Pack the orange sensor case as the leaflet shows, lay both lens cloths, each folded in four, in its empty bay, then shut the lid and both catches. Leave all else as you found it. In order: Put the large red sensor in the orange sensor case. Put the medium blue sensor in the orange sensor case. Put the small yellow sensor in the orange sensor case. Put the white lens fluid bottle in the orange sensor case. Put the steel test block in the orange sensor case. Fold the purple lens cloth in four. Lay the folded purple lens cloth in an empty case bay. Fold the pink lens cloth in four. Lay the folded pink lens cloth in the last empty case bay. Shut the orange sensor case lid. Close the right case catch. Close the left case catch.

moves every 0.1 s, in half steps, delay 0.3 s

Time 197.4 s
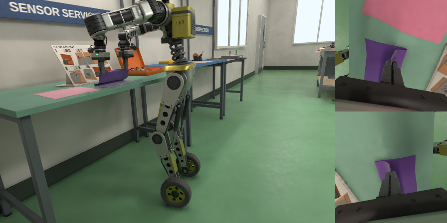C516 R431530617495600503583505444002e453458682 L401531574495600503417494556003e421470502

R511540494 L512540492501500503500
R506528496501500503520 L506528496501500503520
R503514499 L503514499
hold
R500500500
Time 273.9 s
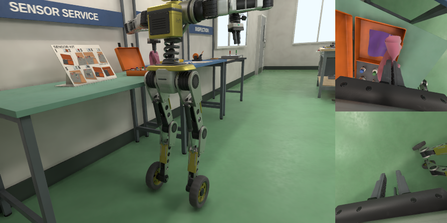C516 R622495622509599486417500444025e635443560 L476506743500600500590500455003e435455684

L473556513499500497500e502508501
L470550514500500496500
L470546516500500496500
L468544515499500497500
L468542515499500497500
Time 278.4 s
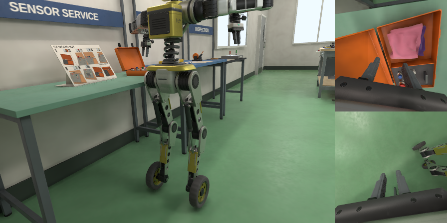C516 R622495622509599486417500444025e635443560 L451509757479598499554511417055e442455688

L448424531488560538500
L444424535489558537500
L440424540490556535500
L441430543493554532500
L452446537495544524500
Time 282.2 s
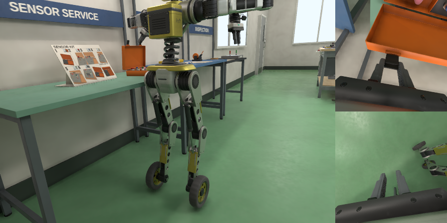C516 R622495622509599486417500444025e635443560 L444478765438572531456500410032e440445687

L583542461
L578548463
L573556465
L569562468
L564570470499500497500
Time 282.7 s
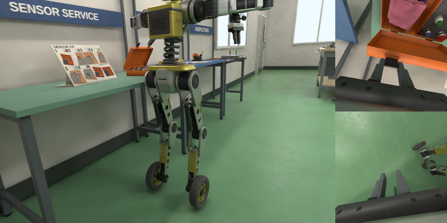C516 R622495622509599486417500444025e635443560 L466486754438572530456500410032e446446689

L559576472
L554582475
L546584478
L537586483
L532588485
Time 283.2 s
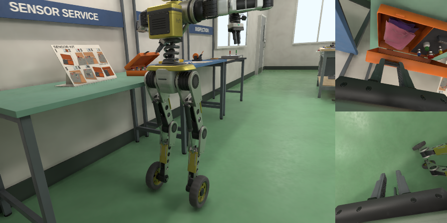C516 R622495622509599486417500444025e635443560 L484504746438572531456500410032e456452693

L524574490
L516556493
L510536496
L508524497
L508518497
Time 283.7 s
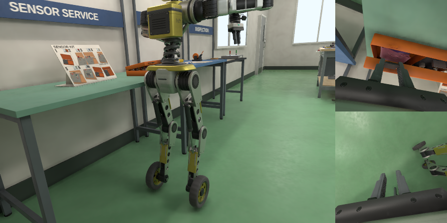C516 R622495622509599486417500444025e635443560 L492525742437572531456500410032e465462693

L505514498
L505512498
L504510500
L503510499
L503508499
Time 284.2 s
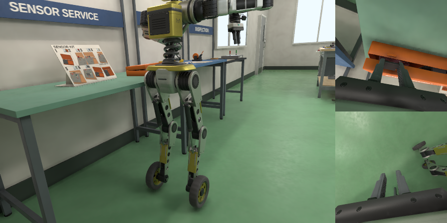C516 R622495622509599486417500444025e635443560 L493531741438572531456500410032e468465693

L503508499
L503506499
L503506499
L503506499
L502508501
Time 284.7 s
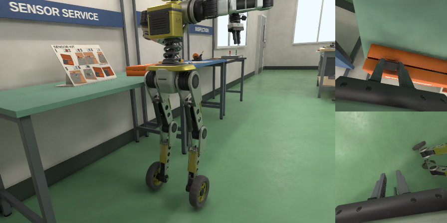C516 R622495622509599486417500444025e635443560 L493533741438572531456500410032e469466692

L502506501
L502504501
L502506501499500497518
hold
L500504500
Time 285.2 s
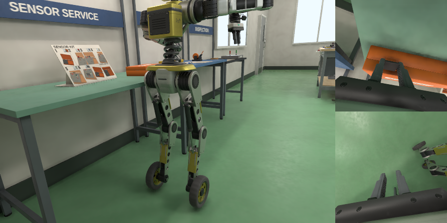C516 R622495622509599487417500444025e635443560 L493535741438572530456500410032e469467692

hold
hold
L500496500
L500494500
hold
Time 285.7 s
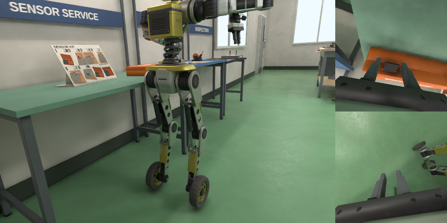C516 R622495622509599486417500444025e635443560 L494535741439573530456500410050e469467692

hold
hold
L507460499499500497493
L514430497497502492460
L507452499489500474460
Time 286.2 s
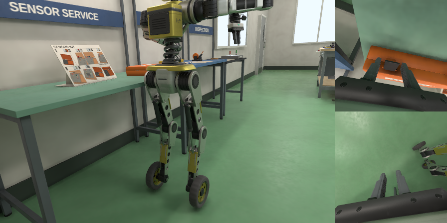C516 R622495622509599486417500444025e635443560 L494535741439573530456500410050e469467692

L494496500480498459485
L490510502484500470500
L497506501494500489500
hold
hold
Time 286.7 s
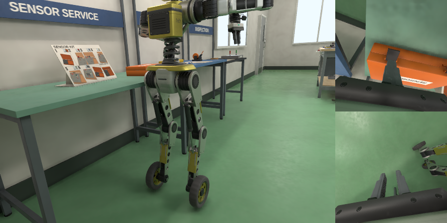C516 R622495622509599486417500444025e635443560 L494526741455587522456501410000e460461693

L498512499
L499526497
L503538497
L505544498
L505548498
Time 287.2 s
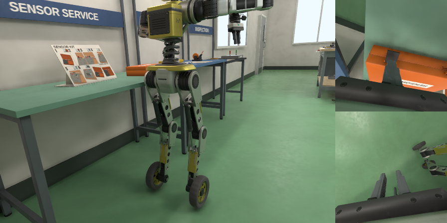C516 R622495622509599486417500444025e635443560 L494527741457588521456500410000e459461692

L503546499
L492536503
L481524509
L478512511
L484506507
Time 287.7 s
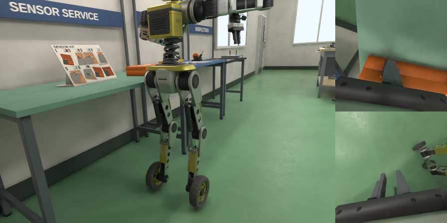C516 R622495622509599486417500444025e635443560 L495540740457588521456500410000e462466692

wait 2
L495500502
hold
L495498502
L505490498
L516478492
L524452488
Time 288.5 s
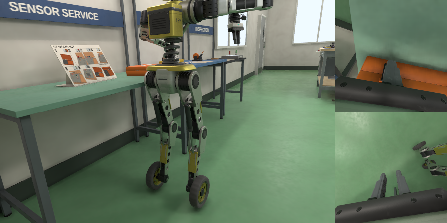C516 R622495622509599486417500444025e635443560 L492542742457588521456500410000e461468691

L523426486
L504424469500500496500
L483436447498502490500
L462454424496502488500
L450470406497502486500
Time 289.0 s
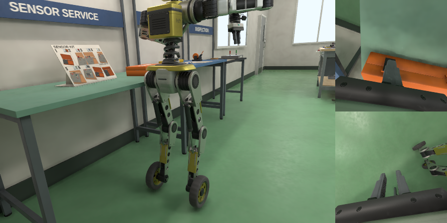C516 R622495622509599486417500444025e635443560 L496533739457588522456501410000e460464692

L445488397495500485500
L444502395492500484500
L445518393489498485500
L448530396488498488500
L459530416489498491500
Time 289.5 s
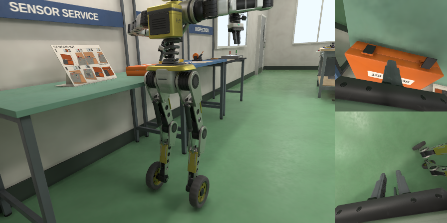C516 R622495622509599486417500444025e635443560 L486521719468592521454504411000e437457685

L474524444490498494500
L486514470
hold
hold
hold
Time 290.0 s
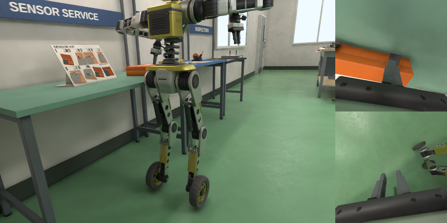C516 R622495622509599486417500444025e635443560 L475527696477597512456501410000e420454673

L502512501
L501524503
L503534503
L505540504
L498544504
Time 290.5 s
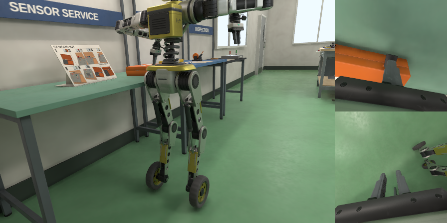C516 R622495622509599486417500444025e635443560 L474529695477597511456500410000e419454673

L491540505
L482530508
L478520511
L481510509
L487504505
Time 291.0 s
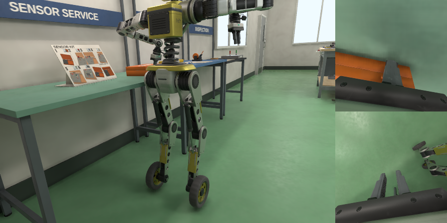C516 R622495622509599486417500444025e635443560 L474539696477597511456500410000e422457675

hold
hold
hold
L503492499
L513482495
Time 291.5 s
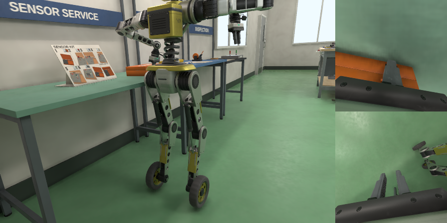C516 R622495622509599486417500444025e635443560 L471542697478597511456500410000e420457673

L524462490
L526442489500500500529
L524424488499500497500
L527414492498500495540
L536408491494500489540
L543410490491500485540
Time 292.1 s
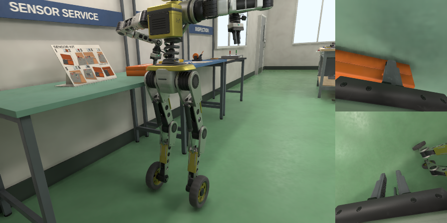C516 R622495622509599486417500444025e635443560 L474534696478597511456500410003e421456674

L538428492492500488521
L529452493497500492500
L515476495
hold
hold
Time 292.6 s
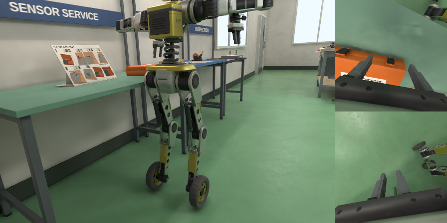C516 R622495622509599486417500444025e635443560 L484511693487599506456500410090e420452674

hold
L506512522499500502488e511498511
L511526548501500503465e523502523
L514540571502500505500
L516548587503500508478
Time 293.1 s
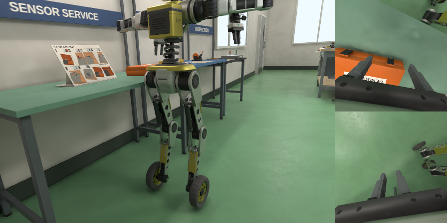C516 R622495622509599486417500444025e635443560 L486508693488599506456500410088e421452674

L518552592503500508500
L517552594506500507477
L516552591506502507500
L515552589504502506490
L507554572504500506500
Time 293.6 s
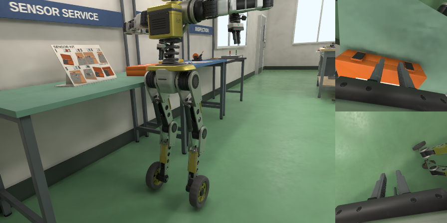C516 R622495622509599486417500444025e635443560 L490520714482598508456499410018e432455682

L495554550
L481558525
L471556507
L468542500
L470522499
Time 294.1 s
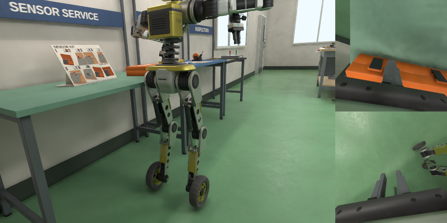C516 R622495622509599486417500444025e635443560 L492534732478597510456499410000e445462688

L475508498
L476502496
L475502498
L469502502
L464502504
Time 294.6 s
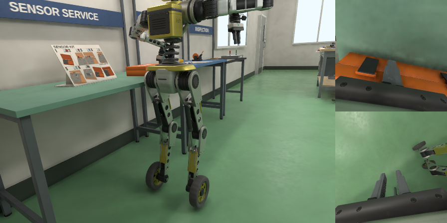C516 R622495622509599486417500444025e635443560 L485542732479597511456500410000e442464687

L462500504
L467500501
L466500503
L468502504
L477502503
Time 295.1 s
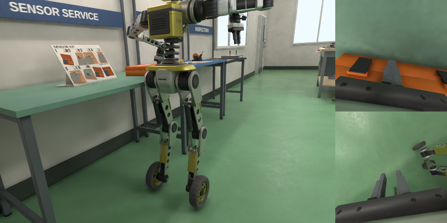C516 R622496622509599486417500444025e635443560 L480542731480597510455500411000e438463685

L479500504
hold
hold
hold
hold
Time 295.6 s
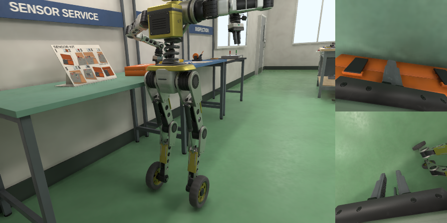C516 R622496622509599486417500444025e635443560 L477542731480597511455500411000e436462684

L494498504
L507492505502498505510
L524480505500500504506
L541466506499500502504e524490514
L548448505
L547432502502500501526
L547424502
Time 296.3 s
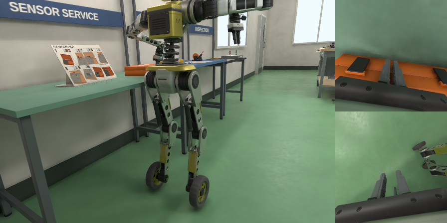C516 R622495622509599486417500444025e635443560 L478541732478597511456500410008e437462685

L544420503500500500537
L542416504
L535418504500500500524
L528436501
L519456501
